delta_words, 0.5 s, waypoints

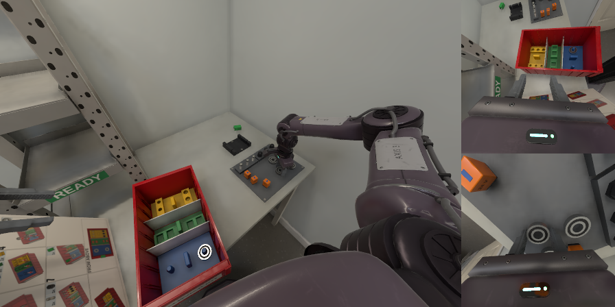R 258 629 504, 9 100 1, -19 1 98, 46. L -388 310 147, 46 77 45, 46 23 -86, 50. Base. Head -24 45. Camera 645, 0 71 70, 100 0 0

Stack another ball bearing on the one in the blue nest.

R left 26 up 61 near 22 ccw 1 close 10 L right 1 B500500500 E501500
